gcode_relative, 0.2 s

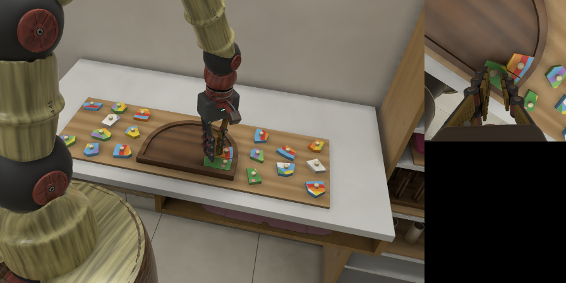R 486 -117 75, 0 0 -100, 80 -60 0, 18. Base. Camera -235 -397 792, 69 28 -67, 42 -91 5

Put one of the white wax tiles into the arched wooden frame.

G91 G1 X17.6 Y-34.6 Z10.1 A-0.1 B-0.2 C-9.9 S27.0
